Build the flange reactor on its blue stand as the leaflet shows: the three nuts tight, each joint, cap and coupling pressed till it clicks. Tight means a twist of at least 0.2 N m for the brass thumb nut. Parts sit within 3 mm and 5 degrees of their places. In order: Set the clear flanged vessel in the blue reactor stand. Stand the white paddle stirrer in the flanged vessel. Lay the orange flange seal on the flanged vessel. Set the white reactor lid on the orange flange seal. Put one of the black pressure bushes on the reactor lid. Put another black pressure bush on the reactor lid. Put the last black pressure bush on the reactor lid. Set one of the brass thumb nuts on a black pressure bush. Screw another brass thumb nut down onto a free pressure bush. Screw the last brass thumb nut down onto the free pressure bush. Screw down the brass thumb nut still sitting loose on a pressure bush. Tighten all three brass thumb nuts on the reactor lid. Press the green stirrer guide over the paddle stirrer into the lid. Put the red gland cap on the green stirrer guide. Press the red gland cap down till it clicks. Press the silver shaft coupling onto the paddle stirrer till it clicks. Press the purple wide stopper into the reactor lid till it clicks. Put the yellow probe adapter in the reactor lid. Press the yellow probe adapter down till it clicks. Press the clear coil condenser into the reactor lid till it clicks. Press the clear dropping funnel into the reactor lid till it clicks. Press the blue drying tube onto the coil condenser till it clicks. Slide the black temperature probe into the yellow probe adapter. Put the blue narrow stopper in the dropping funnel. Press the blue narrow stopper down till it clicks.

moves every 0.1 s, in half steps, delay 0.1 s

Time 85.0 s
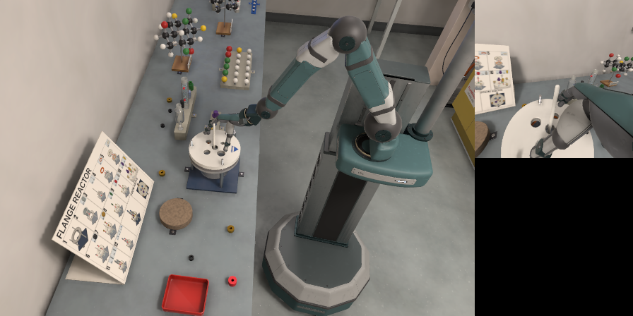C549 R495745490459584465433498574088t515497624i521600625m504599625e584629479

R484462435511476495500t500512500i500489500m500488500
R482492424512472493500t500513500i500489500m500488500
R480518415512468493500t500512500i500488500m500488500
R479534411515466494500t500510500i500488500m500488500
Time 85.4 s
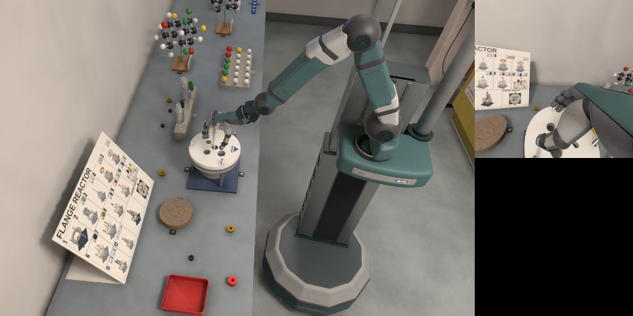C549 R492738476470589465419496559053t515514625i521582626m504581625e588626472

R480542408515466494500t500509500i500488500m500489500
R481546407514466495500t500504499i500496499m500498499
R481548407514466495500t502523493i500485496m500492497
R482550404515466497500t500504499i500496499m500498499
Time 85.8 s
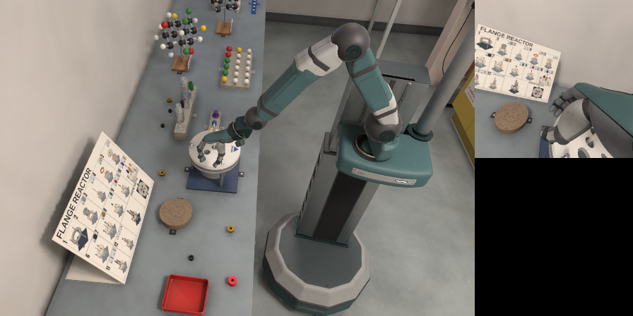C549 R489747457482594470407495537032t515524624i521571625m504571625e579631466

R482550404515466497500t502521493i500484496m500491498
R482550404515466497500t499490503i500505502m500501502
R483550403515466497500t501508498i500495499m500497500
R483550403515466497500t499487504i500509503m500504502
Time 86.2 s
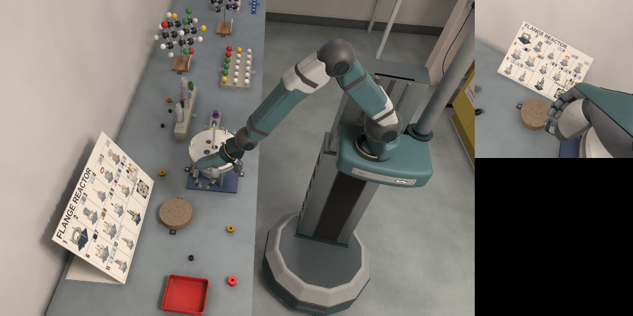C549 R485757439492597477401495513014t516535622i521562624m504566624e570640458

R483550403516466498500t499491502
R483550403514466499500
R485552402514466499500m500501500
R485552402514466499500
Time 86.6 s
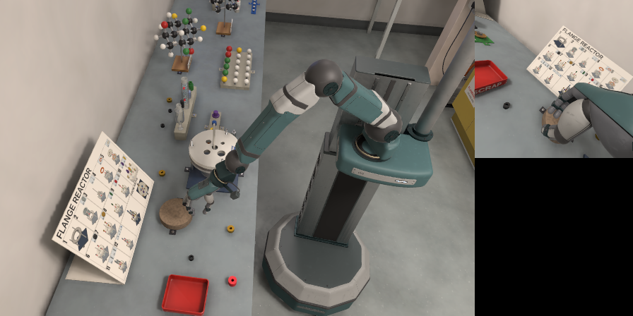C549 R482768419498599487401496487027t515526624i521568626m504568625e563650448

R485552402514466499500
R486550406513468501500
R490540425511474502500
R494526448507482502500
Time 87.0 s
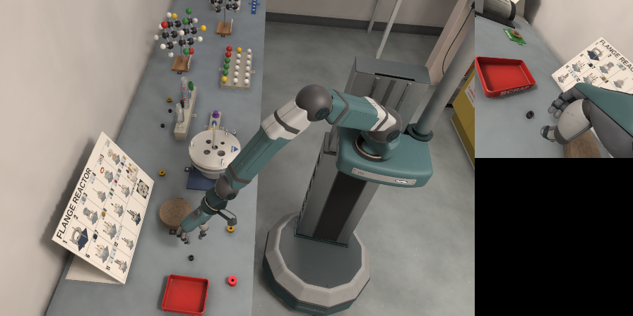C549 R479779400501600498407500464028t515525624i521568626m504568625e559663438

R497512472503492500500
hold
hold
hold
